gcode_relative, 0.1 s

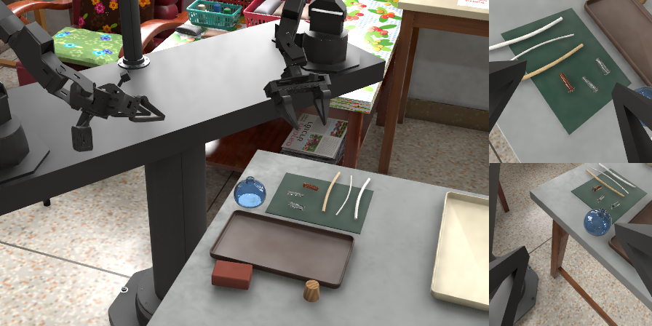R 295 -212 207, 22 81 -54, 94 -2 35, 66. L 406 116 138, 74 -20 -64, -21 -98 6, 66. Camera 1328 -737 860, -67 49 -55, 58 81 2

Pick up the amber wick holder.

T2 G91 G1 X6.2 Y-4.4 Z-6.9 A0.8 B0.1 C3.9 S66.0
